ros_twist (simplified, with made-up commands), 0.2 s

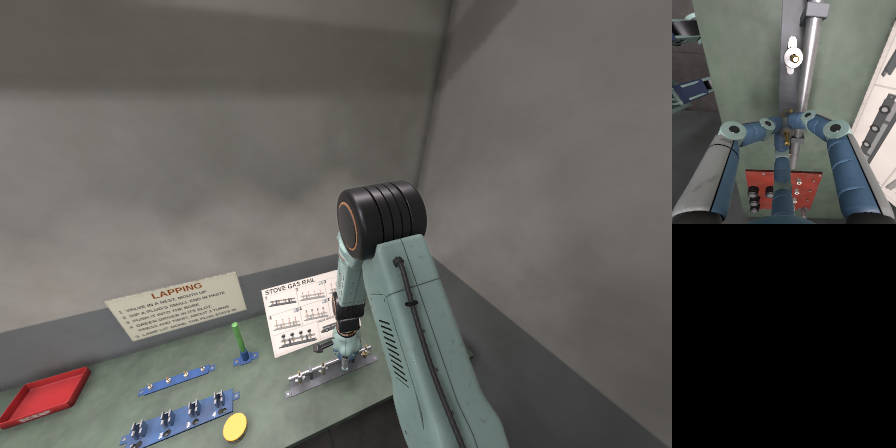R 336 -137 74, 0 0 -100, 70 -71 0, 8, tips 0 -10 145, 13 6 145, -11 3 144. Base. Camera 40 152 799, 67 -56 -49, -64 -77 0

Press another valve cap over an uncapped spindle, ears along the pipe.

twist: {linear: {x: 0.000, y: 0.000, z: 0.023}, angular: {x: 0.00, y: 0.00, z: 0.00}}
gripper: {position: 0.000}
thumb: {thumb_x: 0.000, thumb_y: -0.096, thumb_z: 0.062}
index: {index_x: 0.137, index_y: 0.072, index_z: 0.098}
middle: {middle_x: -0.120, middle_y: 0.056, middle_z: 0.088}
cmd_vel: {linear: {x: 0.000, y: 0.000}, angular: {z: 0.00}}
